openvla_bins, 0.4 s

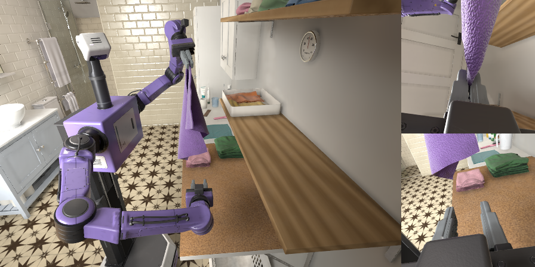R -5 204 829, -1 -28 96, 100 -4 0, 36. L -45 -276 816, 32 85 -41, 94 -23 26, 7. Base. Camera 1647, -3 -88 -47

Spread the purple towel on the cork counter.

128 128 128 128 128 128 96 128 128 128 128 128 128 12 128 128 128
